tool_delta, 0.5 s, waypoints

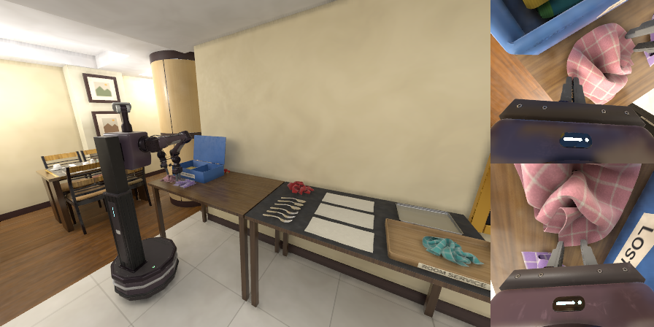R -699 637 1782, -2 100 0, 27 0 96, 32. L -846 605 1891, 26 96 -12, 35 -21 -91, 2. Base. Camera 656, -1 26 96, 100 3 0

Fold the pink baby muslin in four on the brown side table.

R500500508500500500500 L500500500500500500498 B500500500
